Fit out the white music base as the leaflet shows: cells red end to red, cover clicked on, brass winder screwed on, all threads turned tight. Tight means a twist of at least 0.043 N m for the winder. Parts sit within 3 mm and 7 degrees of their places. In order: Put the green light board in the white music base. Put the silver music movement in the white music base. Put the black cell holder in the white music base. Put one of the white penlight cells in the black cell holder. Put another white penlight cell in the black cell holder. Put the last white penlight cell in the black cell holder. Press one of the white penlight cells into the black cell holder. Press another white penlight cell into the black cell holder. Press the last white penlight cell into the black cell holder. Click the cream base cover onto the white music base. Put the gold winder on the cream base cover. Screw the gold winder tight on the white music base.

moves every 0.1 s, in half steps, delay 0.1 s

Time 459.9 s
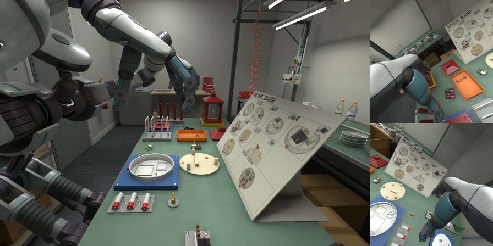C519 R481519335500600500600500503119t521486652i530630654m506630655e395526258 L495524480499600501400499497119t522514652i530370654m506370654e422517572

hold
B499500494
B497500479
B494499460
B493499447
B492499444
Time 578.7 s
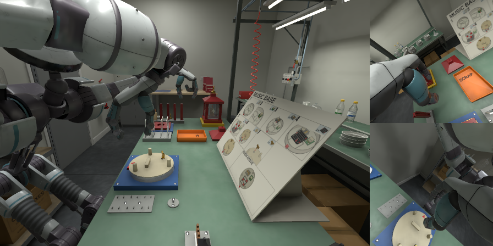C519 R458548369500600500403500474060t521518653i533598655m509598654e417481294 L500538485500600500400500497031t521478653i522407655m509446593e415524576

done
